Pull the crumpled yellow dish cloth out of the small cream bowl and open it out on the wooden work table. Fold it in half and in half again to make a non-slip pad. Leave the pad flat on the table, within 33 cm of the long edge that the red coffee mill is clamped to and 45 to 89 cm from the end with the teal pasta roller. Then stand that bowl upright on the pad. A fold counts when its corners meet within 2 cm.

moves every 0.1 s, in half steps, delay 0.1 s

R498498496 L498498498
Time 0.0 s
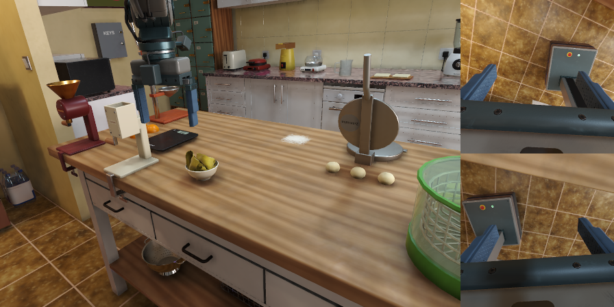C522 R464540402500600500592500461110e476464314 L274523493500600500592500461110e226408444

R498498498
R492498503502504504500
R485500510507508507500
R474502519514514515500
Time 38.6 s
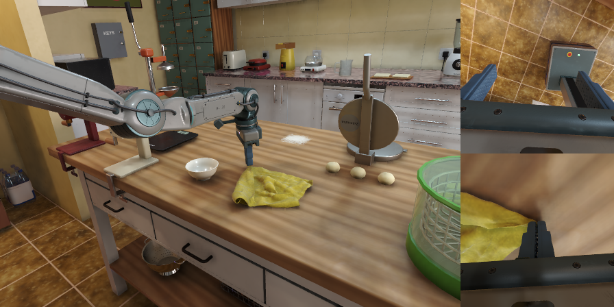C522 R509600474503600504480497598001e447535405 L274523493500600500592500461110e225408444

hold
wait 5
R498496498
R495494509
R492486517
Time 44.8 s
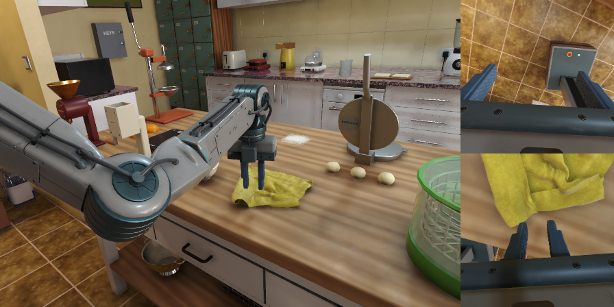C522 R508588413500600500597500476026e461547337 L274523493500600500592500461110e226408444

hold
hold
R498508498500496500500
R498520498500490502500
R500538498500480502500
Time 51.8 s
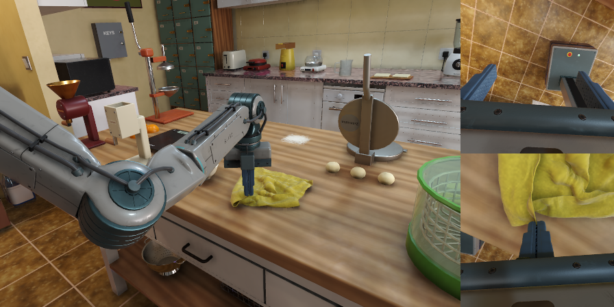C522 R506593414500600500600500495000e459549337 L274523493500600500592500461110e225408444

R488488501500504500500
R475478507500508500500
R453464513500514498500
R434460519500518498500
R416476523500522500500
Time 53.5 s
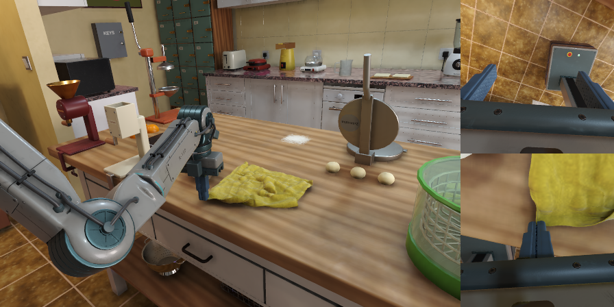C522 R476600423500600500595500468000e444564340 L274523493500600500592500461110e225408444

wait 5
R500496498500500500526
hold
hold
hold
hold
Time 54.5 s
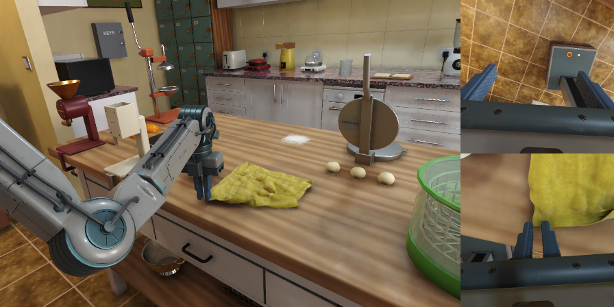C522 R476600423500600500595500468022e444564340 L274523493500600500592500461110e225408444

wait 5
R494494501
R486486501
R490468501500496500500
R506448499500490500500
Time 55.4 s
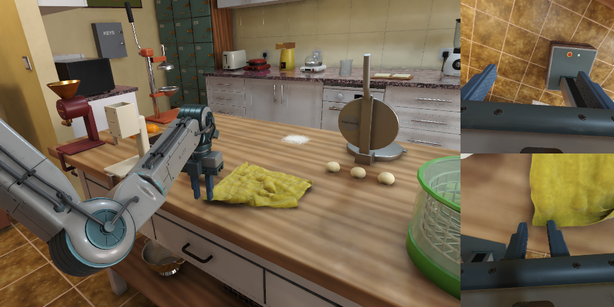C522 R475600423500600500595500468026e444564340 L274523493500600500592500461110e225408444

R538438496500474500500
R576438494500456500500
R608446491500440500500
R628450489500432500500
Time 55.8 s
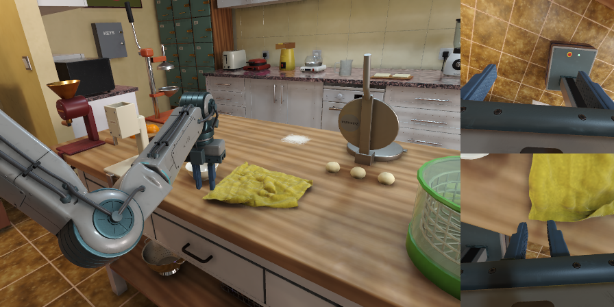C522 R479591423500600500598500479026e449560341 L274523493500600500592500461110e225408444

R636454490500426498500
R638460490500424498500
R636472490500422498500
R636490490500418498500
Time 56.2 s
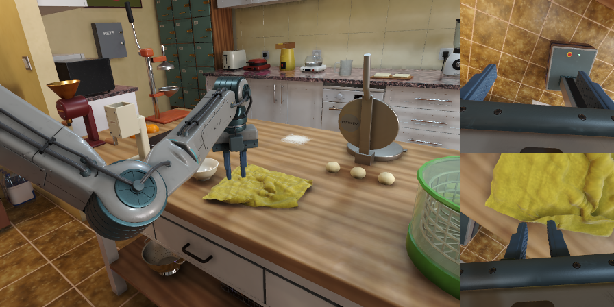C522 R501584422500600500598500519026e458550345 L274523493500600500592500461110e225408444

R632502491500416498500
R628510491500418498500
R610512491500430498500
R584510493500446498500
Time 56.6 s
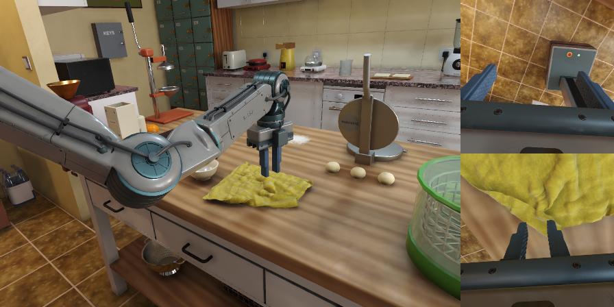C522 R523584420499600500580501561026e463543354 L274523493500600500592500461110e225408444

R554506495500464498500
R526502497500480498500
hold
hold
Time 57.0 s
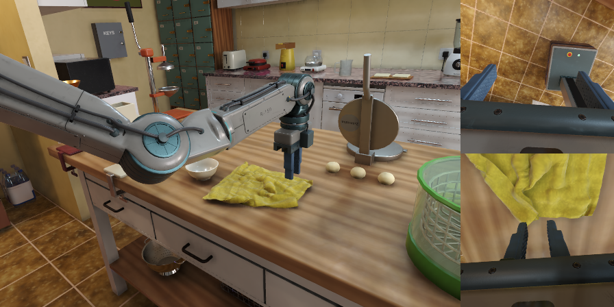C522 R535585420499600500562501578026e465539362 L274523493500600500592500461110e225408444

R498496498
hold
R498498498
R498508498
R498524498
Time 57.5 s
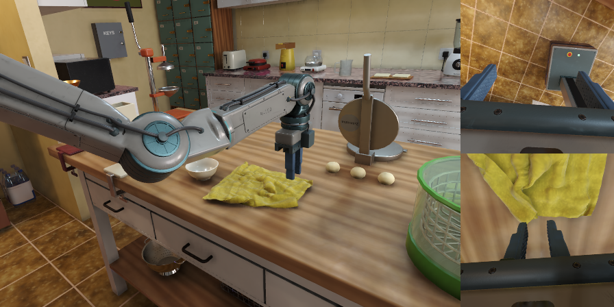C522 R535585420500600500561500579026e465539362 L274523493500600500592500461110e225408444

R496546496
R496562496
R495562494
R498554496
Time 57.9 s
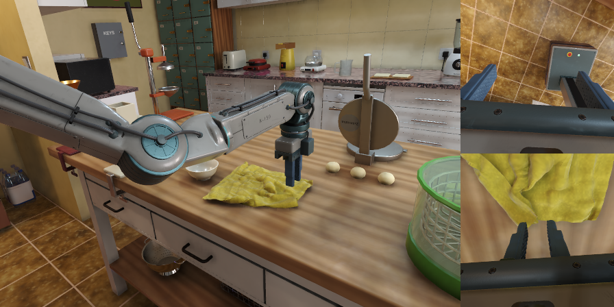C522 R535592419500600500561500579026e464540362 L274523493500600500592500461110e225408444

R498542496
R498532498
R498518498
hold
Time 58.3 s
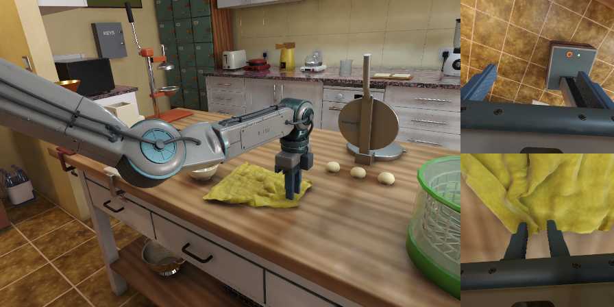C522 R535600419500600500561500579026e463542364 L274523493500600500592500461110e225408444

hold
hold
R498496498502500500500
R498496498502500500474
hold
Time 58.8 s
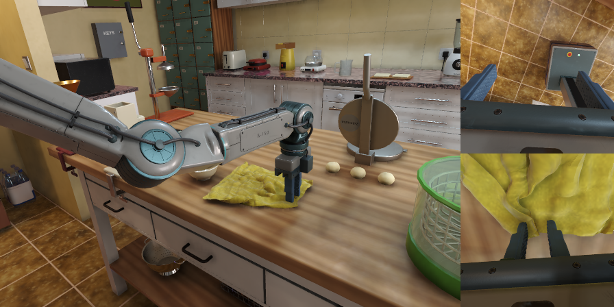C522 R534601419500600500561500579026e463542364 L274523493500600500592500461110e225408444

hold
hold
hold
hold
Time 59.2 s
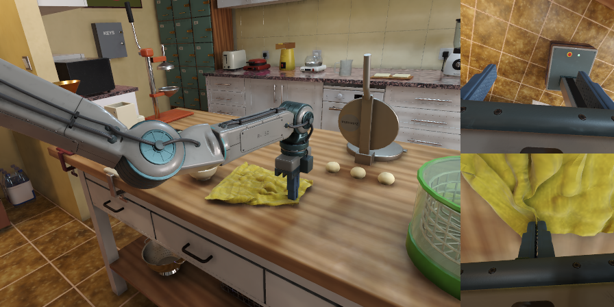C522 R535601419500600500561500579002e463542363 L274523493500600500592500461110e225408444

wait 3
R495482492
R493464487500498500500
R489438473500496500500
R484418459500492500500
R477412436500488500500
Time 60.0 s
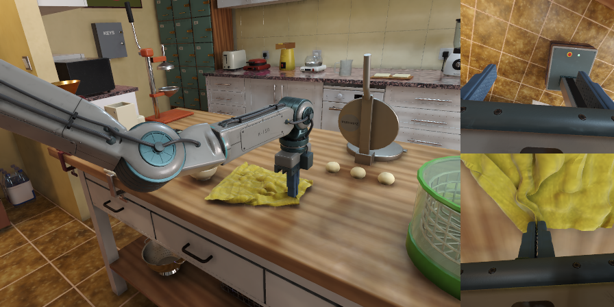C522 R534597418500600500561500580002e463542360 L274523493500600500592500461110e225408444

R471422416500484500500
R464454401498480500500
R461490395498478502500
R464528401500478502500
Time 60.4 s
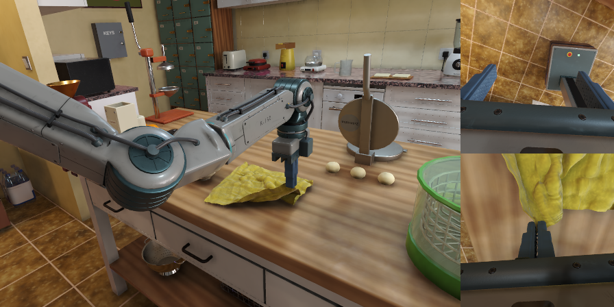C522 R530585406501600500554499584002e467539341 L274523493500600500592500461110e225408444

R467554411500480502500
R472564426500484502500
R478560442500488500500
R483552455500492500500
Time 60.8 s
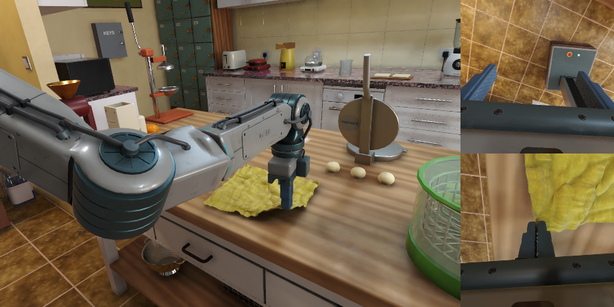C522 R525592391501600500544500590002e467533322 L274522492500600500592500462110e225408444

R487542467500494500500
R492526479
R495512488
hold
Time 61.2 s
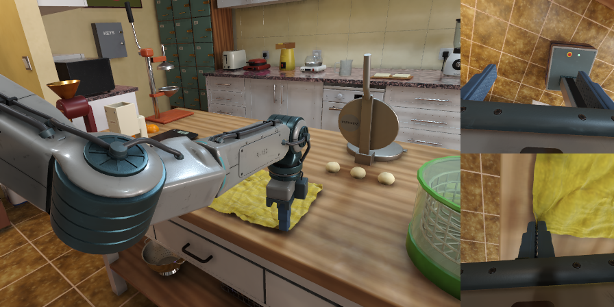C522 R523600385500600500541500591002e466532316 L274522493500600500592500461110e226408444

hold
hold
R498496498
hold
hold
R496496498
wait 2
